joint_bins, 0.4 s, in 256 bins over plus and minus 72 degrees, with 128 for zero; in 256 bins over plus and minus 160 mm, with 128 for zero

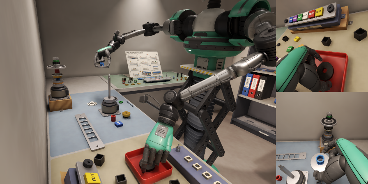R joints 81 82 -94 108 71 -27 66, 523 -300 245, 18 56 -81, 95 -31 0, 34, tips 14 14 124, 14 81 125, 6 45 63, -10 43 56, -22 42 51. L joints 72 47 -111 84 -150 52 -62, 544 287 23, 11 -13 -99, -75 -66 0, 41, tips 15 -8 124, 15 -86 126, 6 -43 74, -10 -40 65, -22 -40 58. Torso joints 350. Base. Camera 798 660 408, -46 -83 -31, -88 47 5

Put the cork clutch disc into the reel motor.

128 128 128 128 128 128 128 50 128 128 128 128 128 128 128 128 128 128 128 128 128 128 128 140 138 127 142 136 134 122 111 128 128 128 128 128 128 128 128 128 128 128 128 128 129 129 128 128 128 128
